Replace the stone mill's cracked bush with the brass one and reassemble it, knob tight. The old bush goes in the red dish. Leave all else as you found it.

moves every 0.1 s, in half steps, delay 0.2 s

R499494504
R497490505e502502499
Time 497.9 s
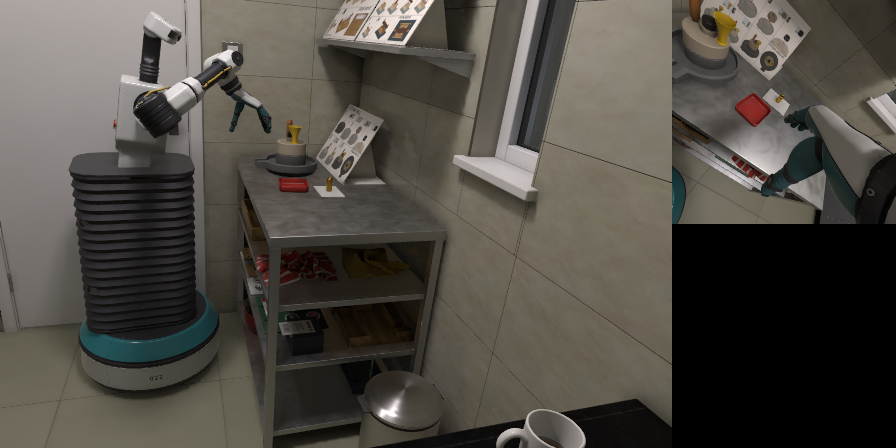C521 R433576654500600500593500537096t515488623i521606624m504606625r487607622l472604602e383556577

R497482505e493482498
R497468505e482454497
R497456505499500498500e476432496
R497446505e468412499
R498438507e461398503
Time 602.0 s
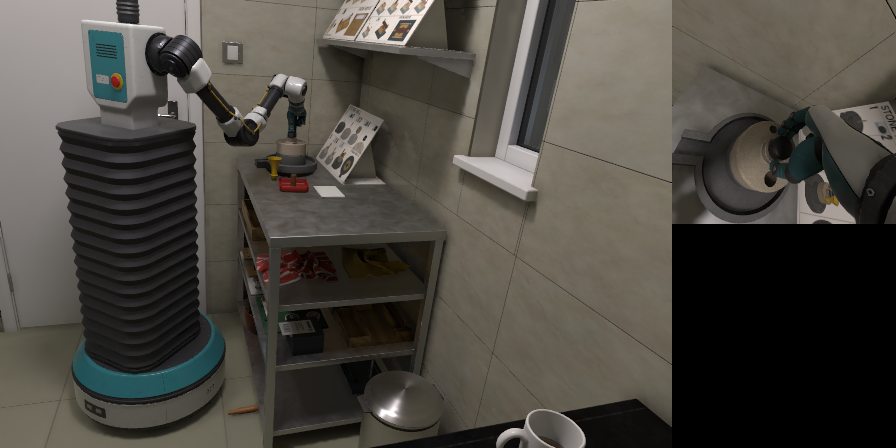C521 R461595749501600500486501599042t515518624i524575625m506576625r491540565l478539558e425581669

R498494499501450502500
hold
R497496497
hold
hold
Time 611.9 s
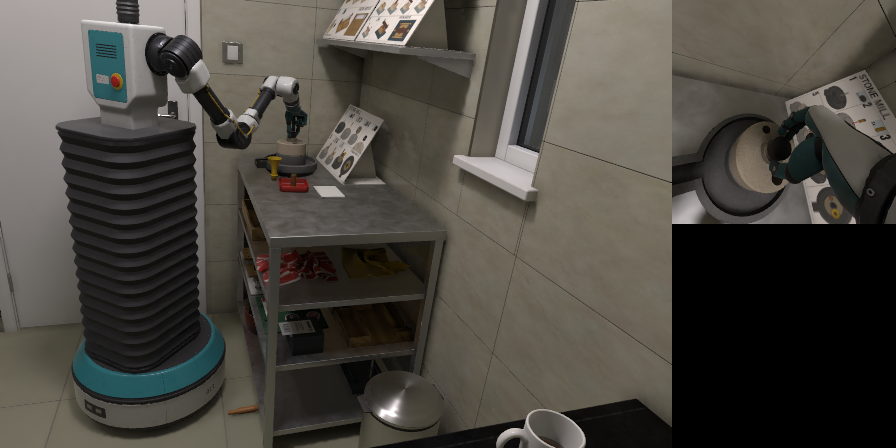C521 R462595749500600500529500596042t515518624i524575625m506575625r490540566l479540559e416585669

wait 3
Rt500505500i500495500m500496500
R498496499500504500500
R498496499500506500500t500505500i500495500m500496500
R496496499500514500500t500499500i500496500m500496500
R496496499500542500500t500508498i499496499m500497499
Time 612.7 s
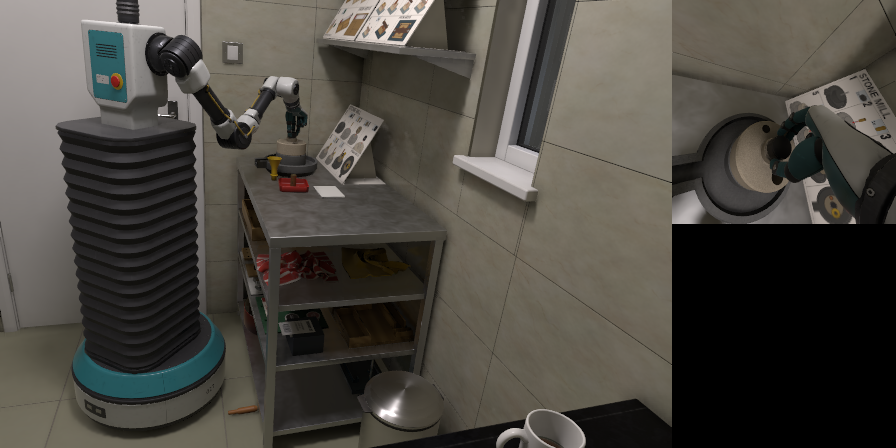C521 R462595749500600500530500595036t515521624i524572625m506572625r490540566l479540559e416585669

R496498499500570500500t502526493i498488497m500490497r500500497l500500498
R496496499500586500500t505540484i497481494m500483493
R498496501499592498500t506541482i497480493m499482492r500500497l500500497
R498496501498592499500t506540483i497479493m499481492r500500497
R500496500498592499500t508537485i497481494m499483493r500500497l501501498
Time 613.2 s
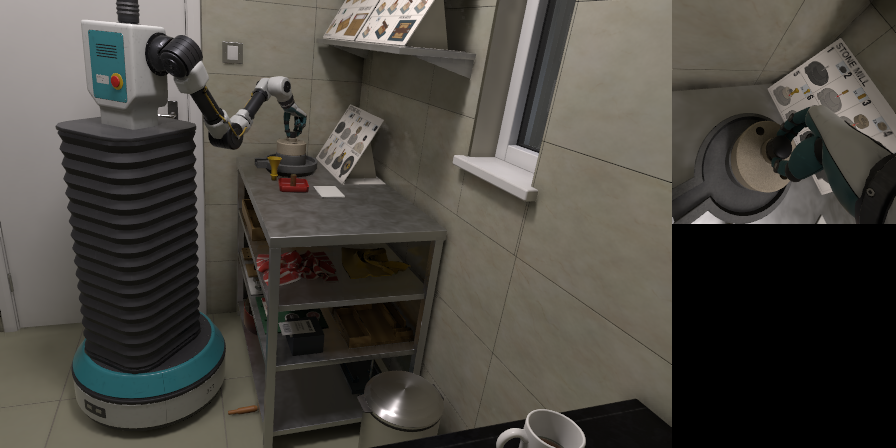C521 R462595749499600501566500575030t514524624i524569625m506569625r490540564l479540558e407586674

R502496499498592501500t509532488i498483495m500484494r500500497l501501498
R501496498499586498500t511527492i498487497m500488497r500500497l500501498
R501494496499558498500t513520495i498492498m500492498l500500498
Rt517514497i497495499m500494498r500501497l500500498
Rt517510499i497497500m500495499l500501498
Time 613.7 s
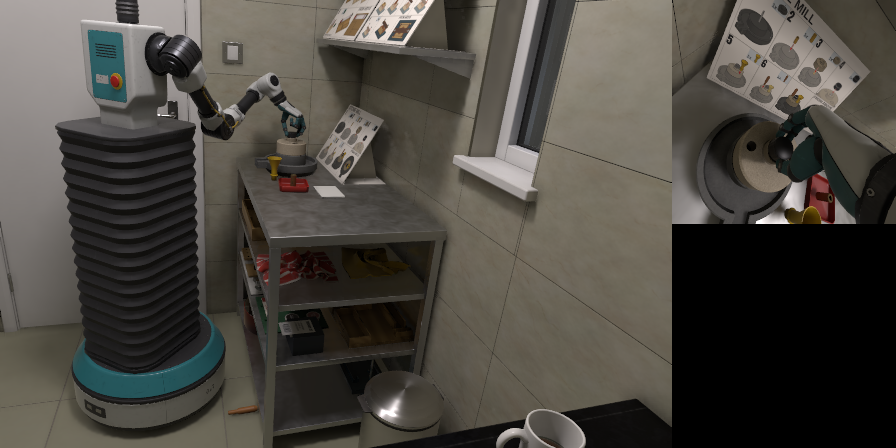C521 R462595750499600501600501507027t505525623i525566625m506569625r490540560l479541554e399579685

R498496499500502500500t513508499i498497499m500498499
Rt510508499r499502499
Rt510509499
R497496505500526500500t512514497i499493498m500498499
R497496505501568502500t513521495i498490498m500495499
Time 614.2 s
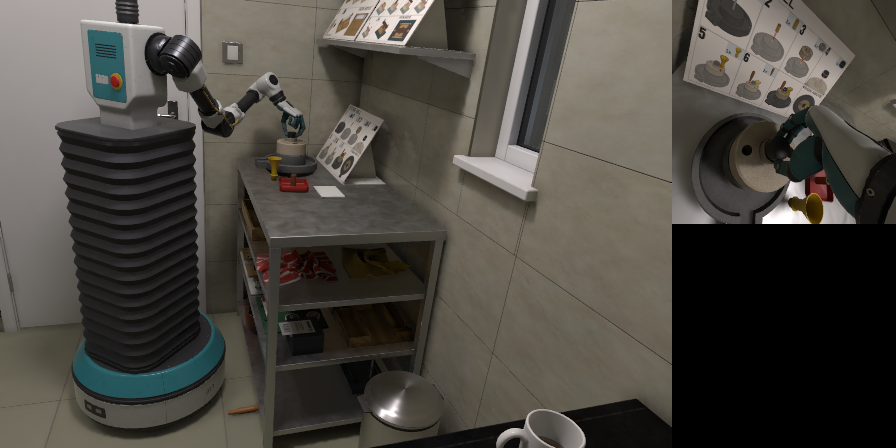C521 R462595748500600500600500496029t510524624i524569625m506567624r490541556l478542551e399578686

R497496505500578500500t514523493i498489497m499493498
R499494504500550500500t517523494i498488497
Rt519520495
R502494506502504499500t518517496i498490497m500496499
Rt517514497i498492498m500498499
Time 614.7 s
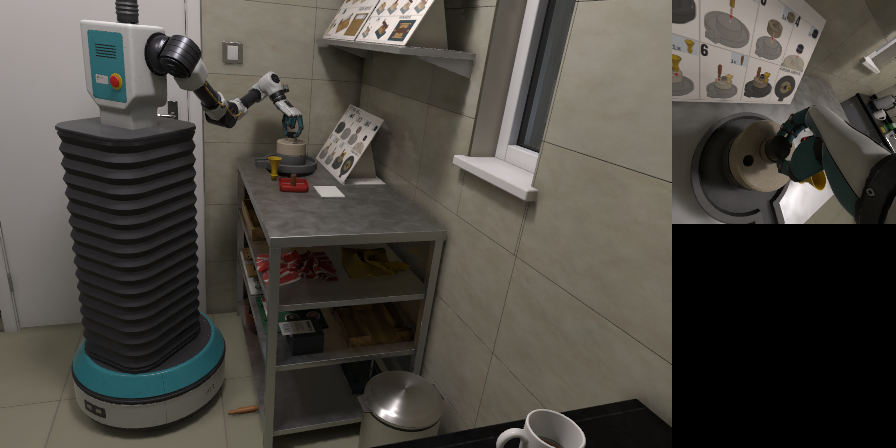C521 R461595748500600499591500458025t506527623i524568625m505566624r490542556l478542551e401570692

Rt515510498i498494498m501500500
Rt511507499i498496499
Rt504502500i500498500m500499500
Rt500499500i501501500m499500500
Rt501497500i501503500m499503500
Rt502496500i500505500m500505500
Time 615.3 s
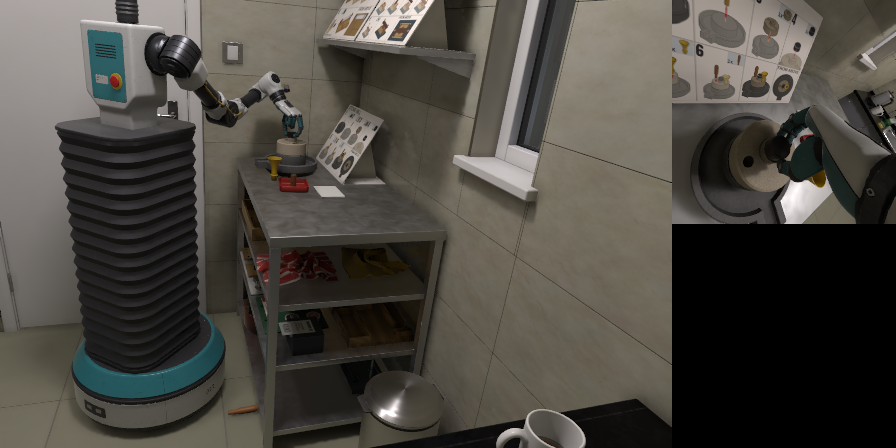C521 R462595748500600499590500456027t505526623i524569625m506566624r490542556l478542551e401570692

Rt508487501i500511500m501515500r500499502l500499501
Rt510486501i499509500r500498506l501497503
Rt507492501m501508501r500500505l501498505
Rt503499500r500500503l500499503
Rt501502500i500501500r500500502l500500502
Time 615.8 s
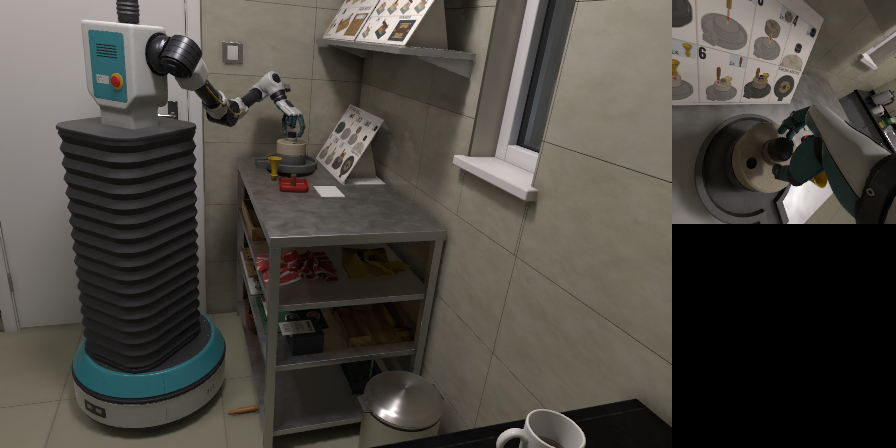C521 R462595749500600500590500456051t511513624i524579625m505580625r490541559l478540553e401569693

Rr500500502l500500502
Rr500500502
R498492499t501500500r500500502l500500502
R498474499
R498456499r500500501l501500502
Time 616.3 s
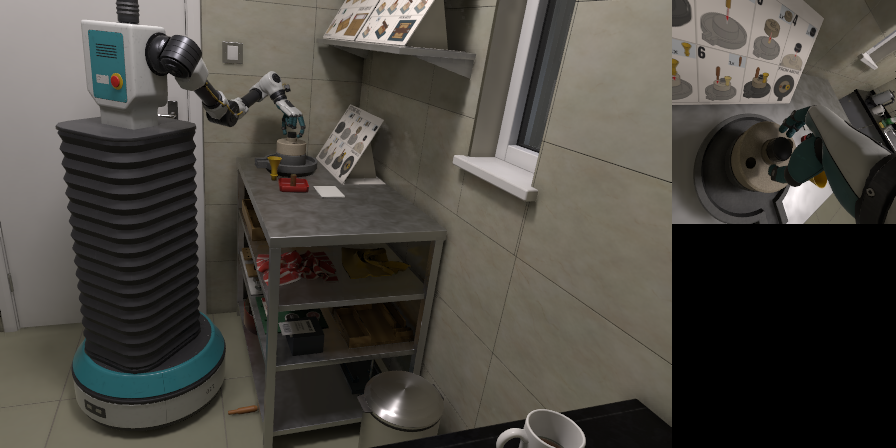C521 R462595749500600500590500456054t514512624i524581625m506582625r490541564l478539558e401570693

R502450493504496499500r500499501
R508454485510490499500
R522466467516484498500
R531474447522480496500
R521494427526478495500
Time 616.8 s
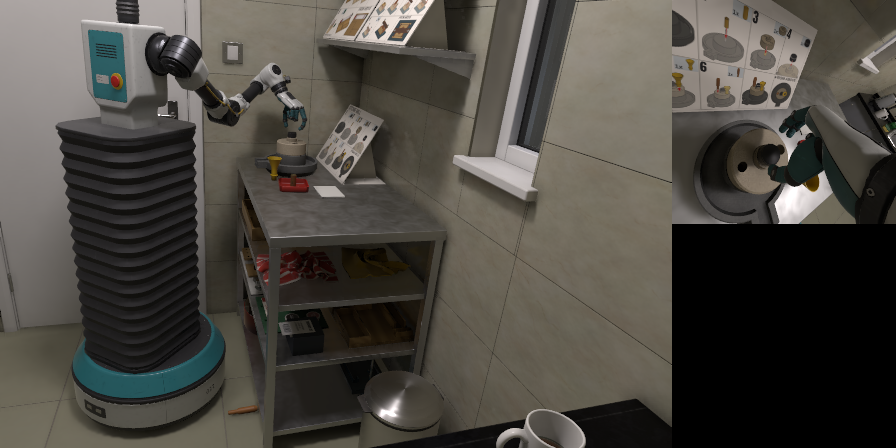C521 R464586747500600505592502460054t515512624i524581625m506582625r490540566l479539560e402569693

R504510413527476494500
R484528407527474494500
R475534405527472494500
R466542402529472494500
R461546401529474494500
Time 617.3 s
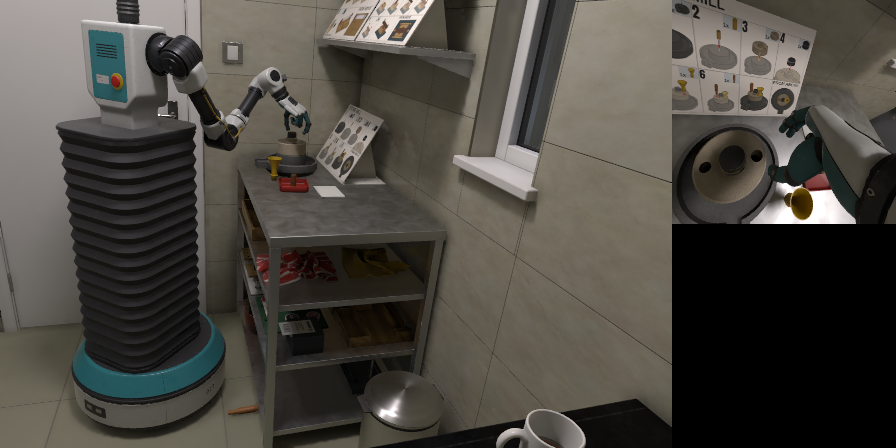C521 R466588729501596527598505481054t515512624i524581625m506582625r490540566l479539560e404588673

R457546406526476495500
R456546411522478496500
R456552419520480498500
R454558426520482498500
R458558449516486499500
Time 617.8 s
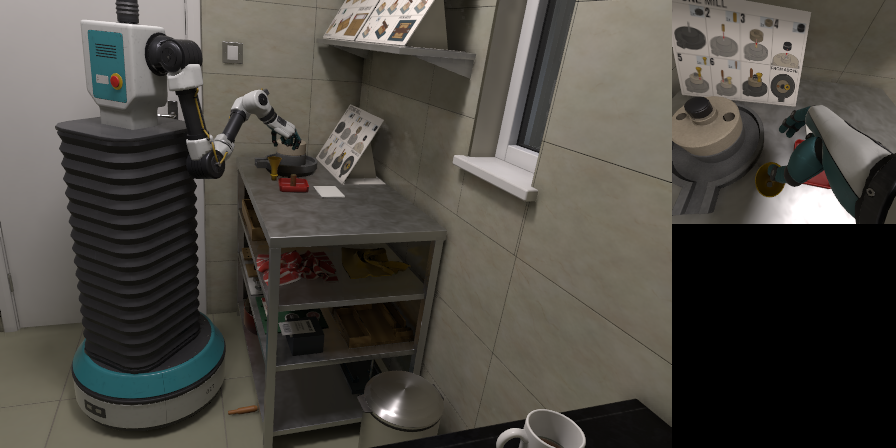C521 R457600706497588548600502503054t515512624i524581625m506582625r490540566l479539560e402602628

R468552476512488499500
R483536499
R493518504
R499504504502500499500
hold
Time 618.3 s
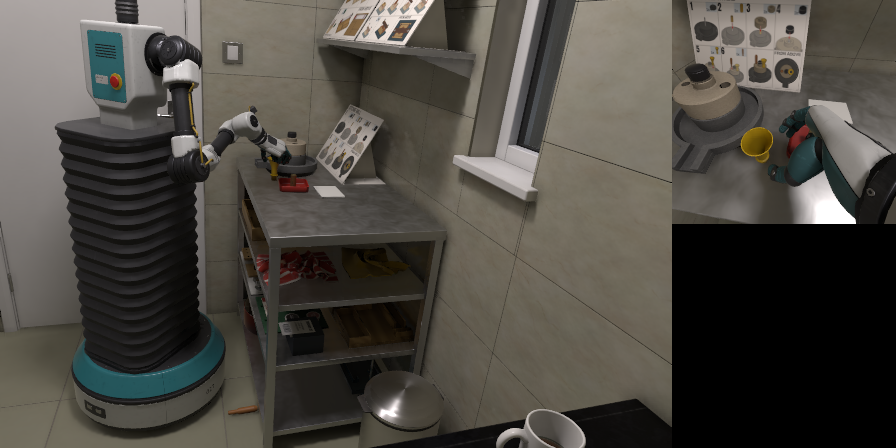C521 R450612697492582557599500513054t515512624i524581625m506582625r490540566l479539560e398597596

R498498501500500500500
hold
hold
R499498504
hold
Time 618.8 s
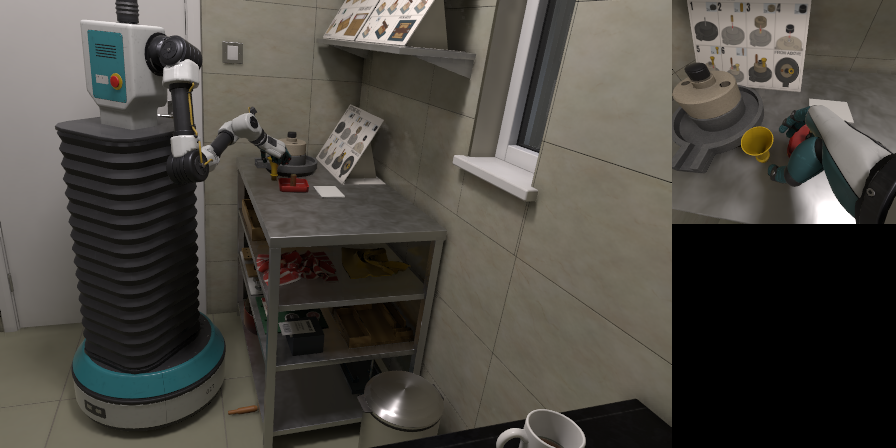C521 R450612697492582557599500513054t515512624i524581625m506582625r490540566l479539560e397597595

hold
hold
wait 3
R498514515t500505500i500495500m500495500
R498532530
R495546539t500505500i500495500m500495500
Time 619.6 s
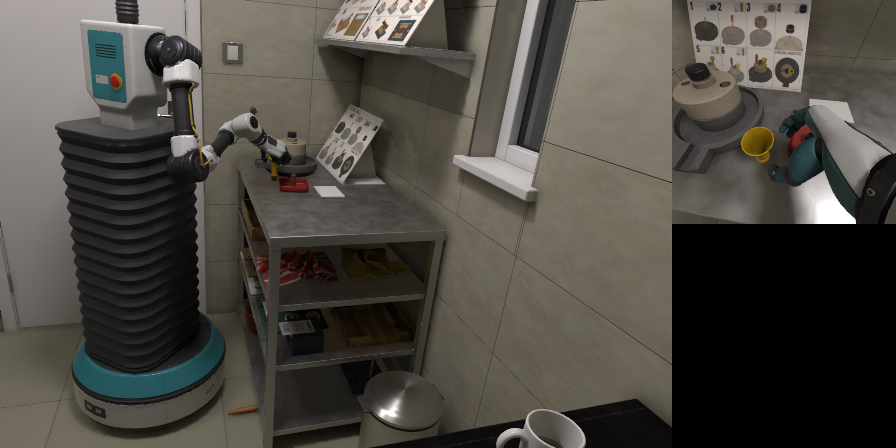C521 R450613697492582557599500513054t515512624i524581625m506581625r490540566l479539560e397597596

R495546541t500504500i500495500m500495500
R495536541t500504500
R496520537t500499500i500500501m500499500
R496506524t500507499i500496499m500496499r500500499l500500499
R496500509t500502500i500499500m501500500r500500501l500500499
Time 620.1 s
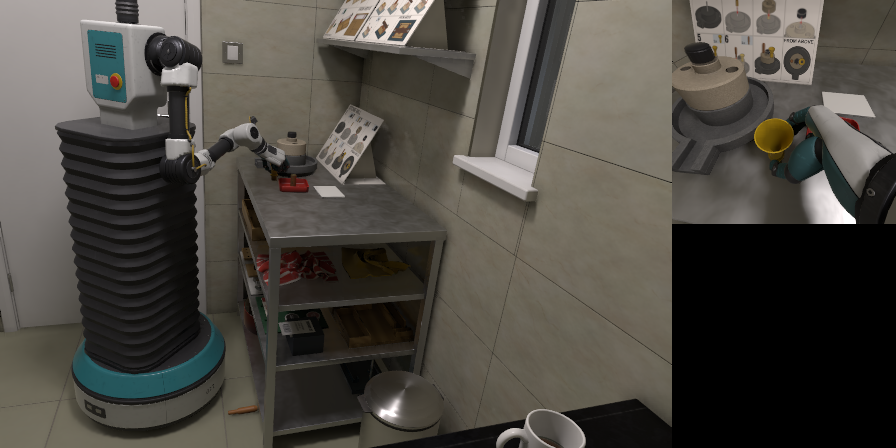C521 R449623706492582557599500513039t515519624i524573625m506573625r490540566l479539560e388601607

Rt500507499i500496499m500497499r500500499
Rt500498500i500502500m500501500r500500501l500500501
Rm500501500
Rt500497501
hold
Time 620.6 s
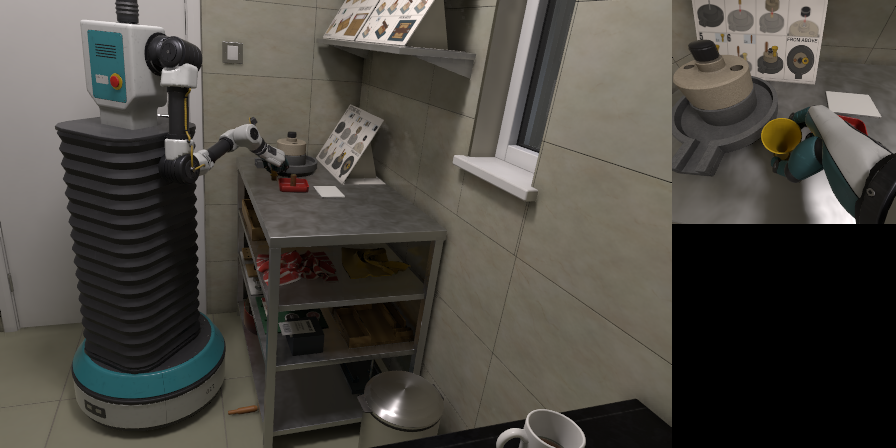C521 R449624708492582557599500513034t515523623i524571625m506571625r490540566l479539560e386602611

R499498504
hold
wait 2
Rt500511500i500489500m500490500
hold
Rt500504500i499500500m500499500l500500499
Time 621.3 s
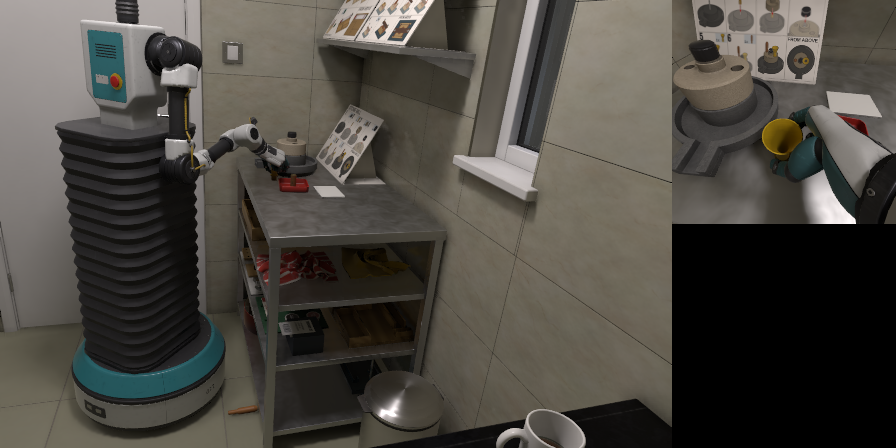C521 R449624708492582557599500513037t515521624i524573625m506572625r490540566l478539560e386602611

Rt501509498i499498499m500497499r500500498l501500498
Rt501517495i499494498m499493497r500500497l501500497
Rt502521493i499490497m499489496r500500497
Rt501518493r500500497l501500497
Rt501518493i499493498m500489496r500500497
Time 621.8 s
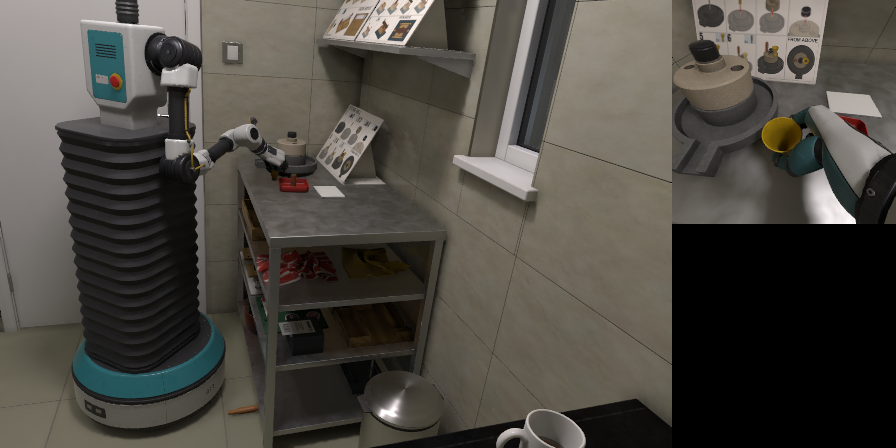C521 R449624708492582557599500513017t516532624i523564624m506565625r490540565l479539558e386602611

Rr500500497l500500498
Rt501518494r500500497l500500498
Ri500494499l500500498
Rr500501497l500501498
hold
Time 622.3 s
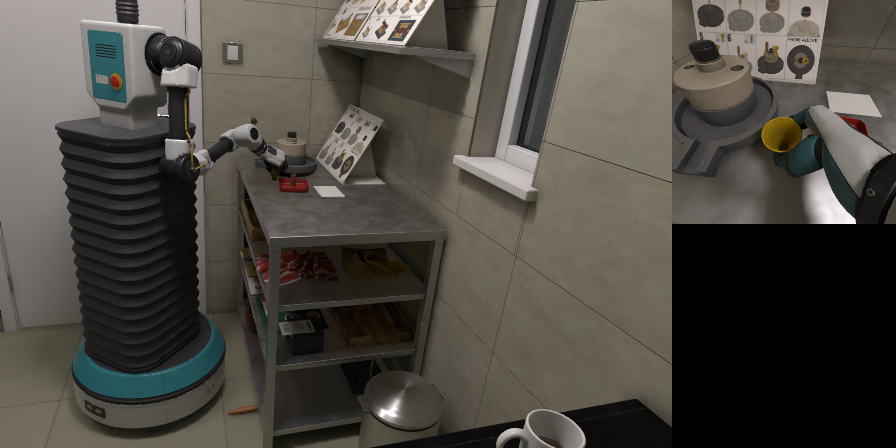C521 R449624708492582557599500513016t516532624i523562624m506565624r490540560l479539554e386602611

R499494502
R499480502r500501499l500501499
R501458502
R503434503
R509414508r499501499l500501499
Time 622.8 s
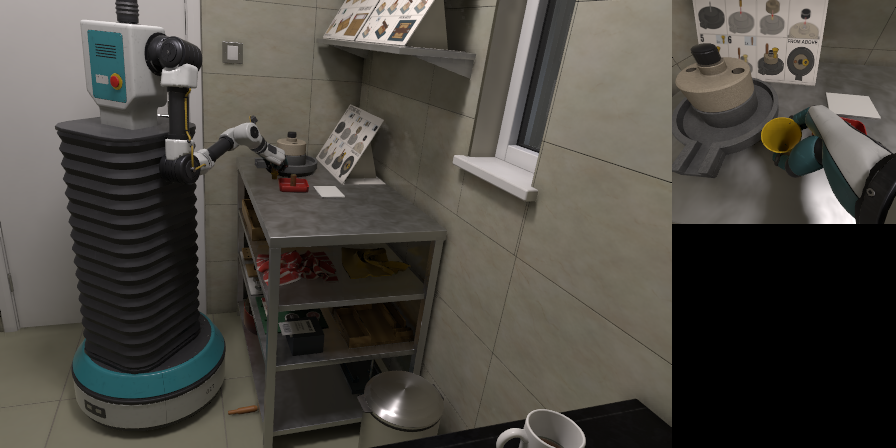C521 R449621709492582557599500513016t516532624i524562625m506565624r490541557l478541552e386602611

R520402519
R530400531
R535402544
R538410552
R539422564
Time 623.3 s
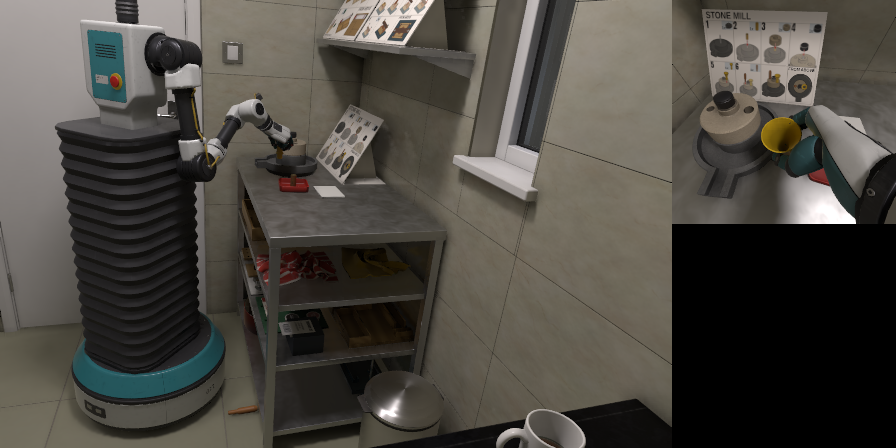C521 R454600713492582557599500513016t516532624i524562625m506565624r490542556l478542551e397603620

R540442576
R536472583
R530496583
R519516567
R511522545
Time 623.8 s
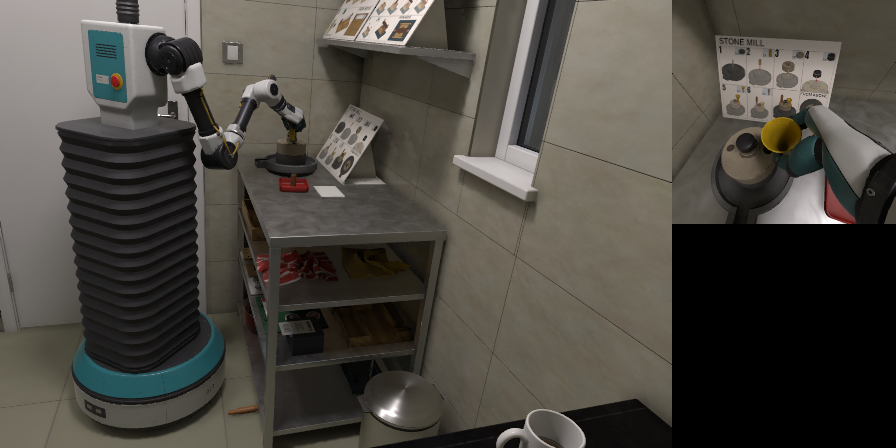C521 R464586731492582557599501514016t516532624i524562625m506565624r490542556l478542551e409598645

R504516522
hold
hold
hold
hold
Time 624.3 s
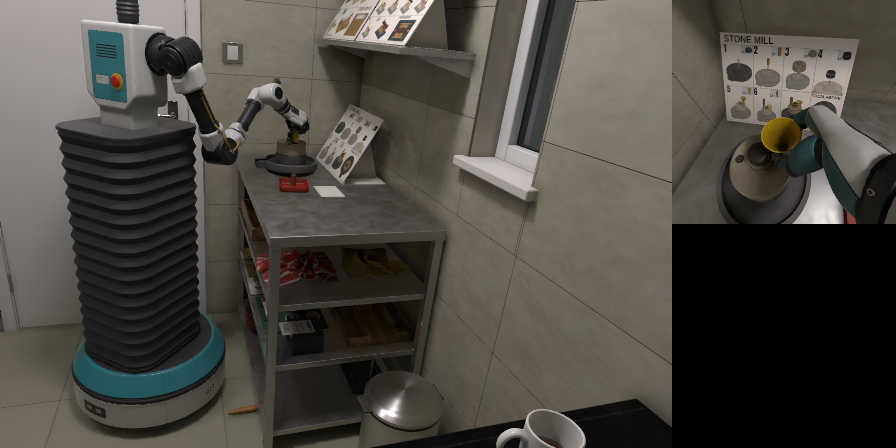C521 R466590739492582557599500514016t516532624i524562625m506565624r490542556l478542551e407596654

hold
hold
R497496497
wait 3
R496500499506500500500
R494506500511500501500
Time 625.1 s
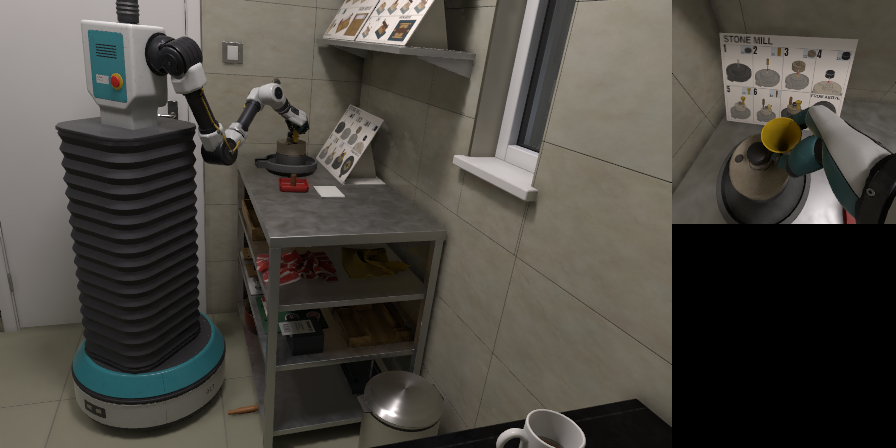C521 R466590739492582557599500513016t516532624i524562625m506565624r490542556l478542551e407597653

R493510498
R496508499
R498506499
R498508501
hold
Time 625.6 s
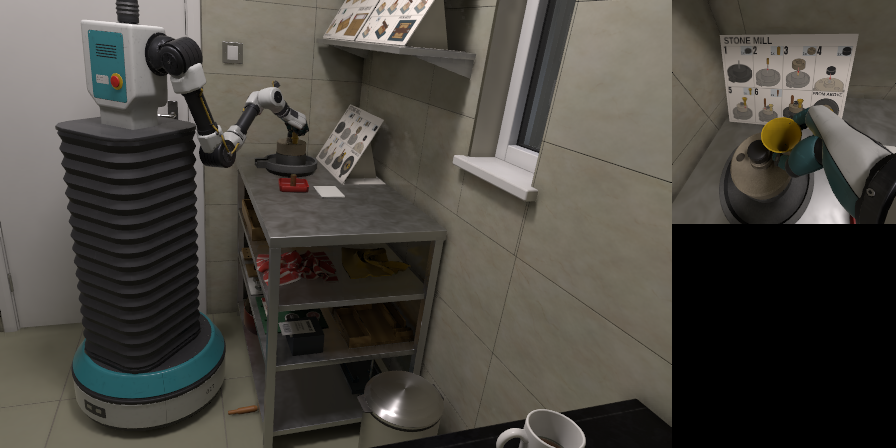C521 R465592739492579561599500513016t516532624i524562625m506565624r490542556l478542551e406598650

hold
R496496499
hold
hold
R498506501
R498516501
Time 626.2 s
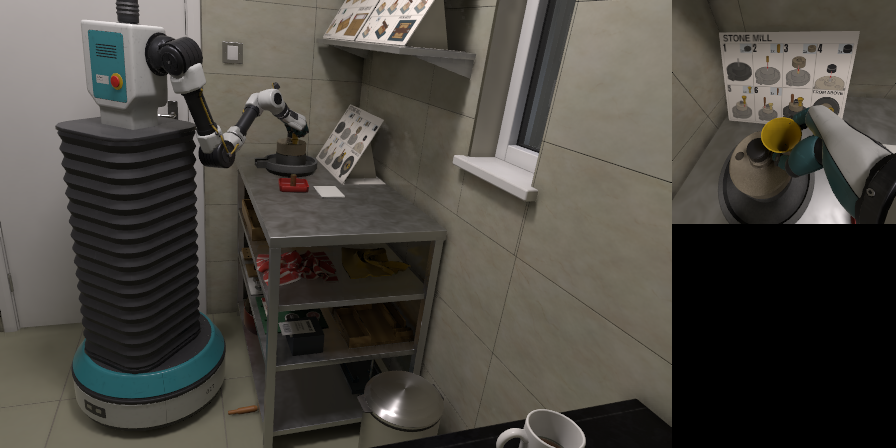C521 R465593739492579561599500513016t516532624i524562625m506565624r490542556l478542551e406598650

R498520499
R498514499
R498508499t500518494i498494498m500490497r500501500
hold
hold
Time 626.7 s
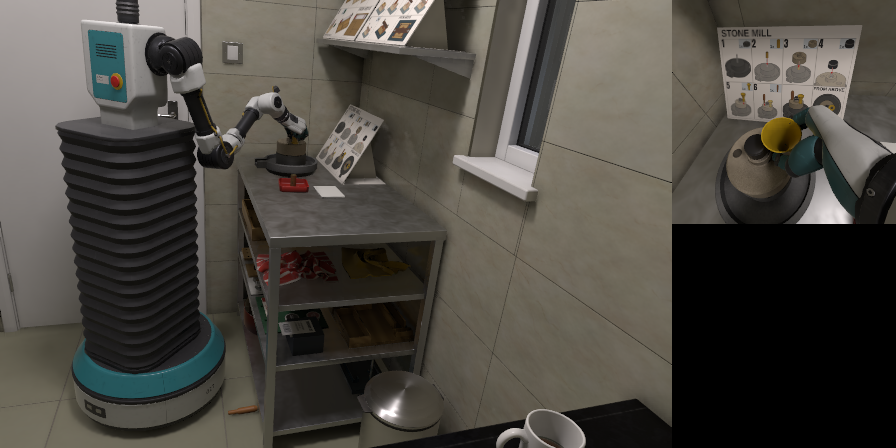C521 R465597739491579561599500513016t516532624i524562625m506565624r490542556l478542551e405599648

R498498501t500514495i500495498m500493497
Rt500505498i500498499m500497499
R498496501t500499500i500501500m500501500
R497492497t500497500i500503500m500503500
R498486486t500496500i500505500m500505500
R500480471t500482500i500518501m500517500r500498503l501498504
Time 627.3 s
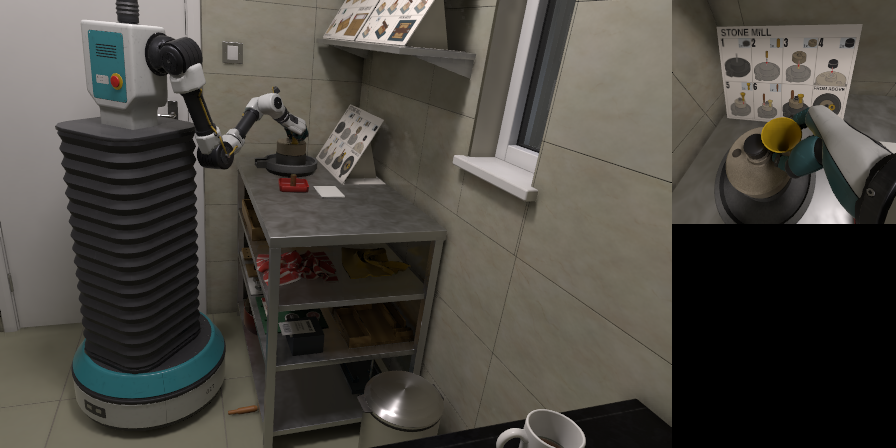C521 R465597739492579561599500513018t516531624i523562624m507565625r490543556l478542551e405599648

R502466462i500516501m500514501r500497504l500499503
R502452458500498500500t499488500m499508500r500498506l501498505
R502444458496492501500l500500503
R502446456492486500500l500500503
R501468452488478501500r500500502l500500502
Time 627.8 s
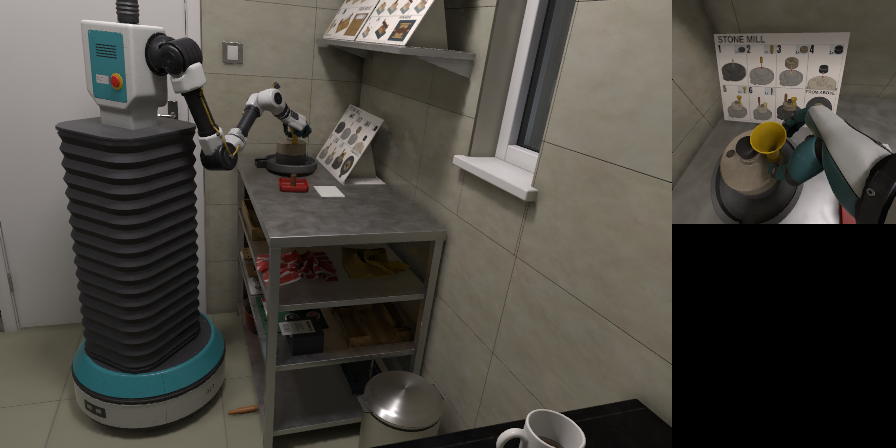C521 R466591732491579561599500514052t515513624i523580625m507581625r490540561l478540555e410599642

R496492449484470501500r500500502
R492516450480466502500r500500502l501500501
R490526457480464502500r500500502l501500501
R487534462480464502500
R484536465480464502500l500499501
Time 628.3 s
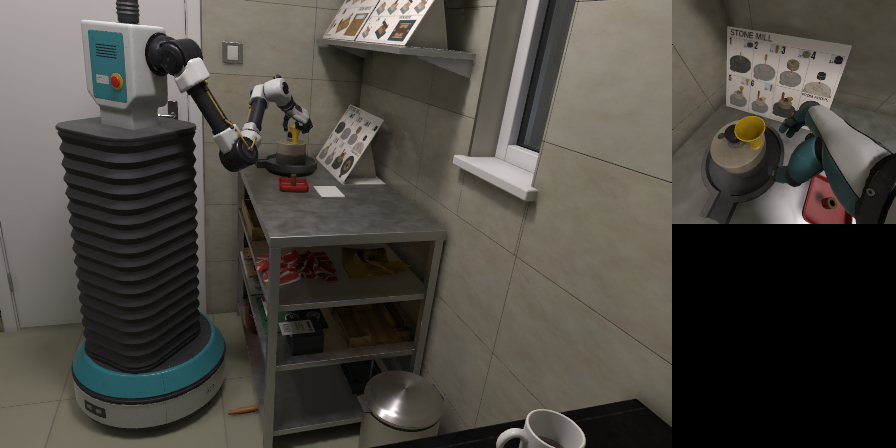C521 R466586719480585548594503533054t515512624i523581625m506581625r490540565l478540558e431590624

R482538466480466502500
R480536466480466502500
R474534468482466501500
R468530468482466501500
R462524467480466502500
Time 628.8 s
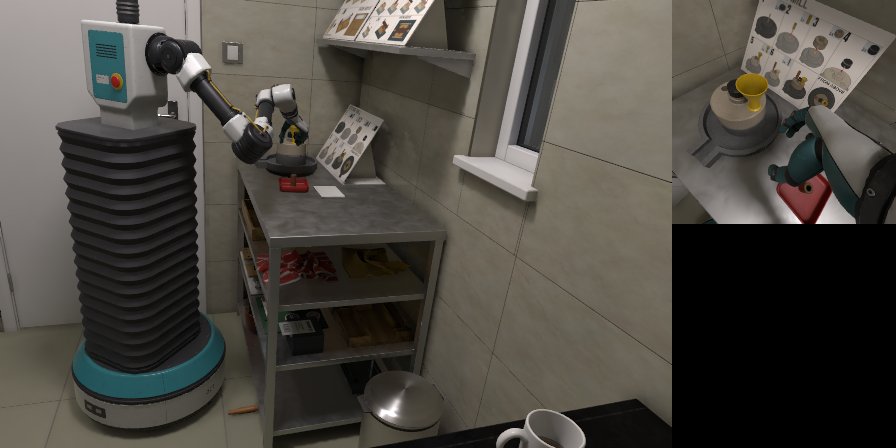C521 R462596709468592524580512559054t515512624i523581625m506581625r490540566l478539559e443577607

R460518468480466502500
R462516463479464500500
R468514459479464500500
R473514456480466502500
R476512453480466502500
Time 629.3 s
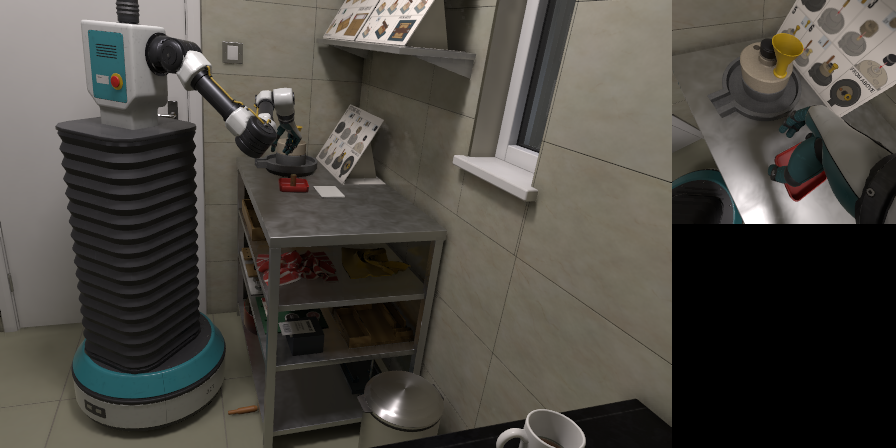C521 R454603699464593498560524577054t515512624i523581625m506581625r490540566l478539559e446571602

R478510452480466502500
R478510452480466502500
R478512452480466502500
R478512452480464502500
R477512450480464502500
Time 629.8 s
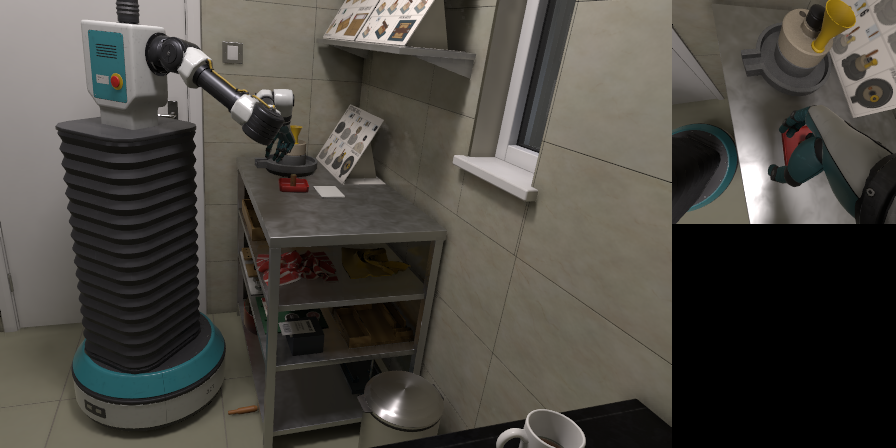C521 R449606685468590471535539585054t515512624i523581625m506581625r490540566l478539559e452559597

R479510450480466502500
R480510452482468501500
R482510459484472501500
R487504477490482501500
R494500493
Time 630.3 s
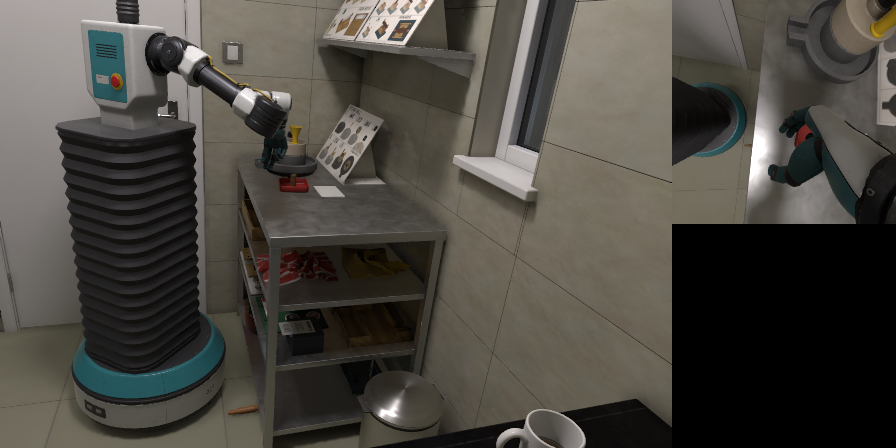C521 R444610671480583449508554584054t515512624i523581625m506581625r490540566l478539559e453554595

hold
hold
hold
hold
R497500505
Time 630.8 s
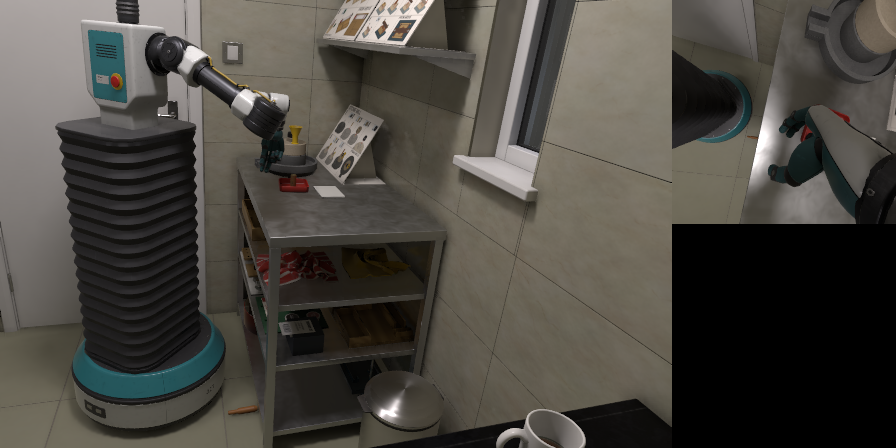C521 R443610667484581444502557582054t515512624i523581625m506581625r490540566l478539559e452556594

R498500507
hold
hold
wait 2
B499501494
B496502482
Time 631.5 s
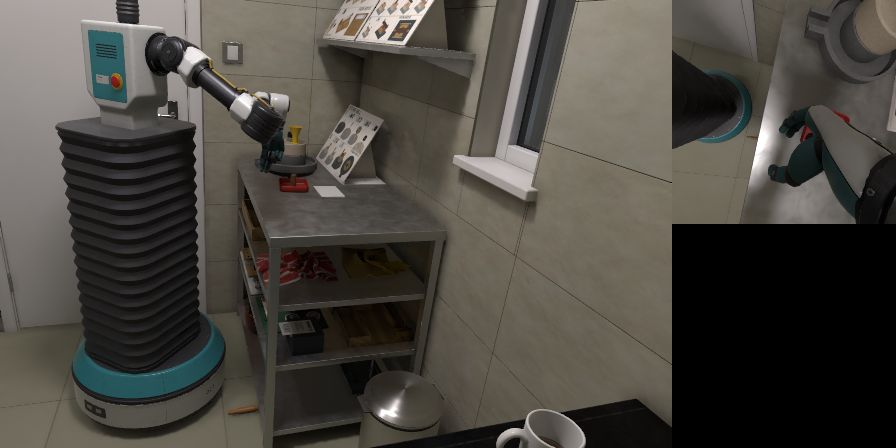C521 R443611668484581444502557582054t515512624i523581625m506581625r490540566l478539559e451559595

B493504468
R494496500499500498500 B491505456
B489507446
R496498501 B487508436
B485509428
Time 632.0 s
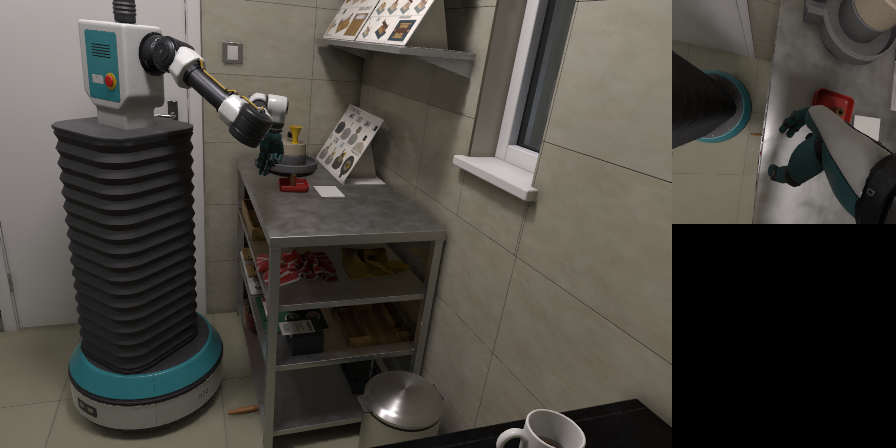C521 R443611656479581445510558581054t515512624i523581625m506581625r490540566l478539559e444560585

B484509424
B484510421
B484510420
B484510422
B485510426
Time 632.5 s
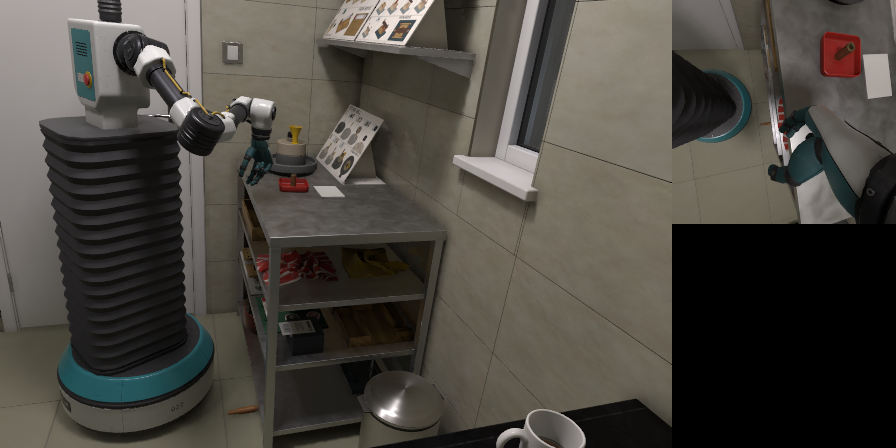C521 R434611623465581453531558576054t515512624i523581625m506581625r490540566l478539559e418561556

B486509432
B488507441
B490506451
B492505463
B495503476
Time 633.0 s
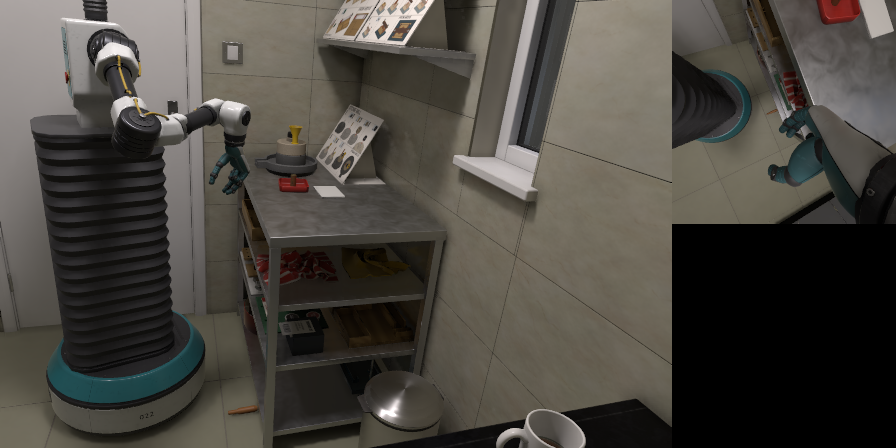C521 R419610597455581463549557566054t515512624i523581625m506581625r490540566l478539559e386561536

B498501489
hold
hold
R508518500507492496500t500506500i500495500m500495500 B500500500
R513540494512484492500
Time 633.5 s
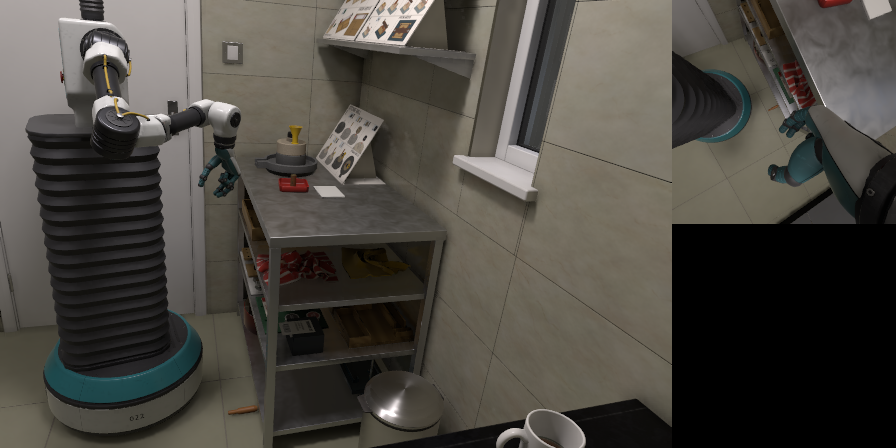C521 R415611592452581466553558563054t515512624i523581625m506581625r490540566l478539559e375561531

R515564487518476489500i500495500m500496500
R516578483521472486500t500501500i500499500m501500500
R517588479520470484500t501508499i500496499m500497499r500500499l501500499
R516594477515470481500t500502500i500498500m500499500r500501500l501500500
R510602476513468480500t501510499i500494499m500494499r500501498l500500498
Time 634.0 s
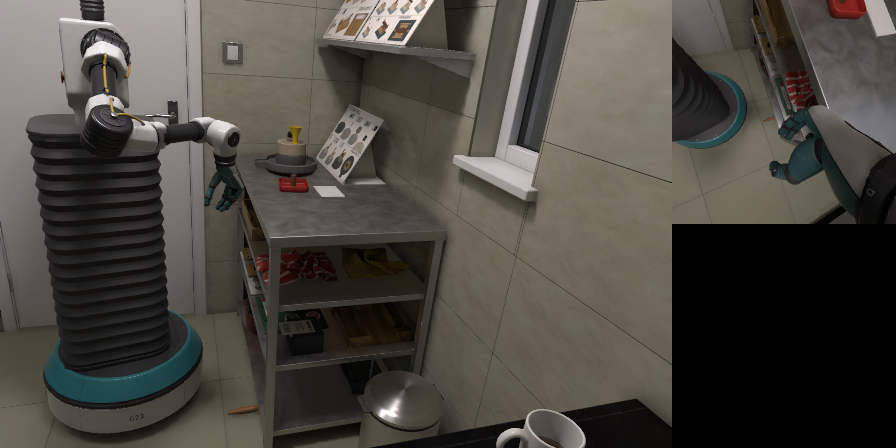C521 R419625589465588470544545578043t515518624i523575625m506576625r490540566l478539559e371560529

R504604478508466479500t500498501i500501501m500500501r500500501l500500501
R498604480506466477500l500500501
R495602483502468479500r500500501
R492604486501466481500
R489606491499464482500
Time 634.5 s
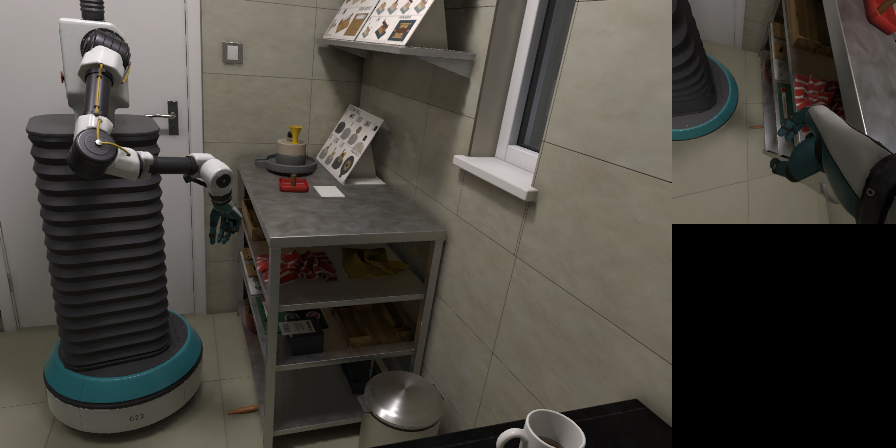C521 R422651583488595472526530592038t515521624i523574626m506574625r490540566l479539560e357576536

R484604496497464482500
R479604500494462481500
R477600507493462483500
R474594512494462485500
R470588519492462488500
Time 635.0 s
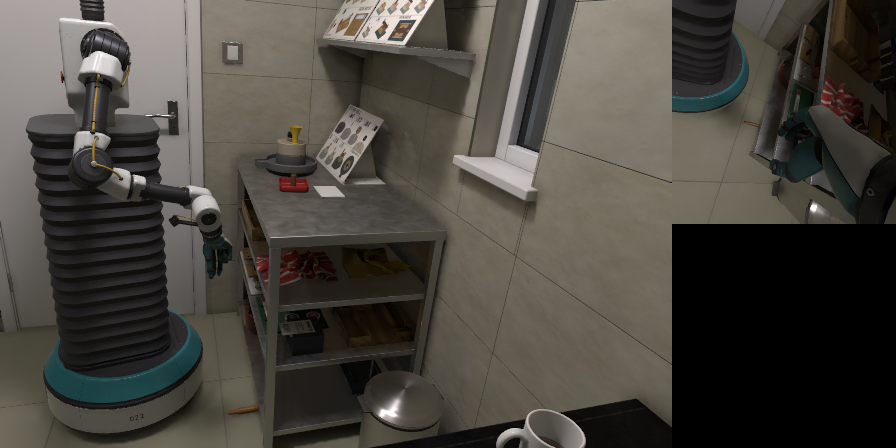C521 R419679580512595470502530595039t515520625i523574626m506575625r490540566l479539560e347590551

R465586523492460488500
R463580529493460490500
R461572530493462490500
R465558531495466491500
R470544525496472495500
